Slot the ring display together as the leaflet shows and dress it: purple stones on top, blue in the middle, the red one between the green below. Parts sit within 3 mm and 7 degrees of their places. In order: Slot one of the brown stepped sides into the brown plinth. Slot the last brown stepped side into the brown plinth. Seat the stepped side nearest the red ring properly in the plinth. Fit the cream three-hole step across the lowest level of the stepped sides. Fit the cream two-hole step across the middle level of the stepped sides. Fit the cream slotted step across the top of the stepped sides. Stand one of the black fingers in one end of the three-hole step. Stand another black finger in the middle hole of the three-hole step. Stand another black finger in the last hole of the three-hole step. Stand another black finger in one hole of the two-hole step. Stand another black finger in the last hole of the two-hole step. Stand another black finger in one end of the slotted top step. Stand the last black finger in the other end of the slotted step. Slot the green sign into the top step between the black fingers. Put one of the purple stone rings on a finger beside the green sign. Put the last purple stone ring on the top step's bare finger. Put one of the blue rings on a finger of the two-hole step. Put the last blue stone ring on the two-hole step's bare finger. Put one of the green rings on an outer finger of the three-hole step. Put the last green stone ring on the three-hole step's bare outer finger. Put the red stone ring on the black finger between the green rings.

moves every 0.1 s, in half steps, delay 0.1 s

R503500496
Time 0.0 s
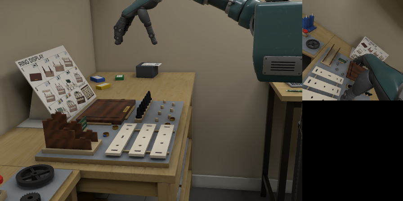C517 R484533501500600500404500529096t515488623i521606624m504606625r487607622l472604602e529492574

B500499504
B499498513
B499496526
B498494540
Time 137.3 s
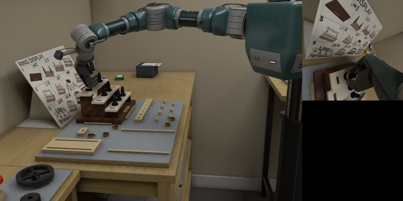C517 R432581559523596513446502584009t516529625i515562626m506544569r490541561l479540555e501521582

Rt500499500i500501500
Rt500499500i500501500
Rt500498500i500502500
Rt500498500i500503500
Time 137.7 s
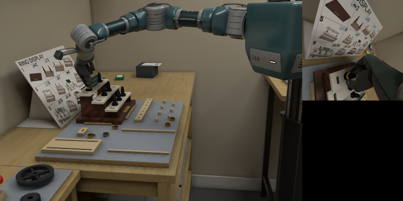C517 R432581559523596513446502584011t515528625i515563626m506544569r490541561l479540555e501521582

Rt500495500i500506500m500500501r500500501l500500501
Rt500497499i500505499m500500502r500500502l500500502
Rm500499503r500499503l500499503
Rm500499503r500499503
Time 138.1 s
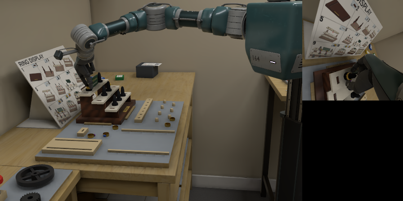C517 R432581559523596513446502584017t515524625i516569626m506544570r490541562l478540557e501521582

R502492498t500501500m500500502r500500502l500499502
R502464498m500500502r500500502
R502434498
R505418493500504500500
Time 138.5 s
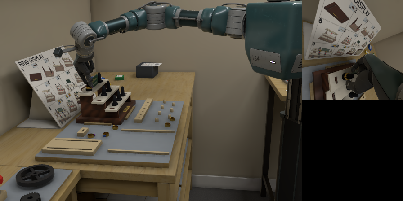C517 R432577559523596513446502584017t515525624i516570625m506543573r490540565l478539559e501520582

R509428481500510500500i499499500
R515464448500522502500e483482459
R521504414499534504500e473480431
R526534397499542506500i500499500e470480414
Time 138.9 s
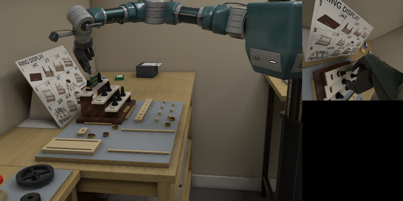C517 R434566553523597509455502589016t515525624i515569625m506543574r490540566l478539559e500515579

R528544397501544508500e471488408
R528554405499546506500e475508410
R527562411499546506500e479520411
R524572417499544506500e482534414
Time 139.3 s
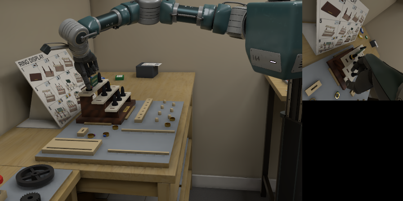C517 R438576532521598502485501599016t515525624i515569625m506543574r490540566l478539559e494512561

R521578422501544506500
R519588434501544506500
R517592448501542506500
R514586468501536506500
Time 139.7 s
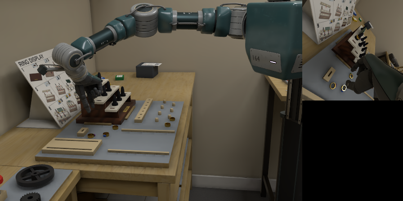C517 R441593517517599498516500599016t515525624i515569625m506543574r490540566l478539559e491521545

R509570483501530504500
R505540493499518504500
R505514497500506502500
hold
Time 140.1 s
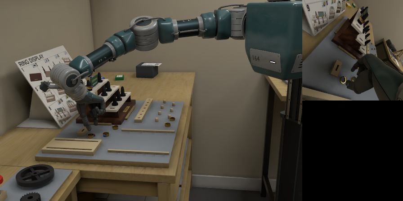C517 R442606513513599495533500594016t515525624i515569625m506543574r490540566l478539559e491532537

hold
hold
R495502491
R489508482
R492528485
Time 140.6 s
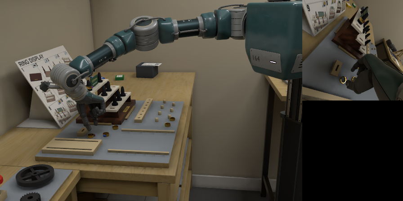C517 R441606513513599496532500595016t515525624i515569625m506543574r490540566l478539559e491532536

R499542494
R504534501
R504514501
hold
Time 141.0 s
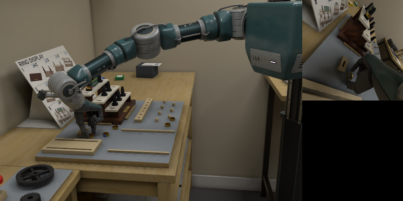C517 R440612511514599496532500595016t515525624i515569625m506543574r490540566l478539559e493538529

hold
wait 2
R504498501t500504500i500495500
hold
Rt499505500i500495500
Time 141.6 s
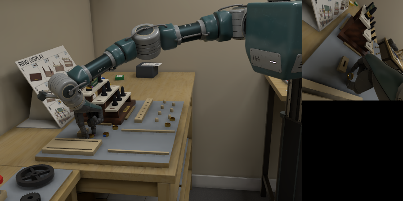C517 R440612511513599496532500595015t515526624i515568625m506543574r490540566l478539559e493538529

Rt500504500i501495500
Rt500504500i501494500
Rt500499500i500496500
Rt500504499i500495498m500501500r500500499
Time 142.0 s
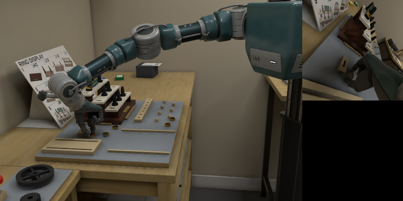C517 R440612511513599496532500595009t515530625i515564626m506543574r490540566l478539559e493538529

Rt501505498i501494498m500500497r500500497l501501498
R504480503500504500500t501508498i501494498
R505446509500510500500m500500497r500500497l501500497
R502414525500514500500t500506499m500500497r500500497l500500498
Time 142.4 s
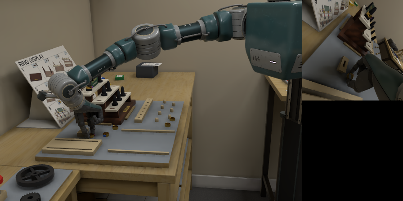C517 R440612511513599496533500594008t515530624i516562625m506543572r490540564l479540558e493538530

R502400545500518500500m500500497l500500498
R501402565500520500500
R501410579500520500500m500500498r500501499l500501499
R501420589500520500500e505446568
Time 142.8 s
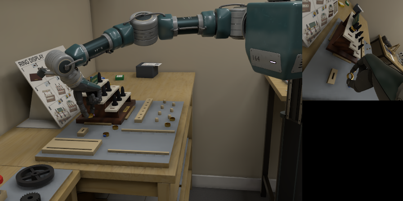C517 R439593519512599494544500590008t515530624i515562625m506544568r490540561l479540555e491527541

R500428595500520500500e506448560
R499436601500520500500e511454557
R500444608500520498500e512464551
R499452611500520498500e515468545
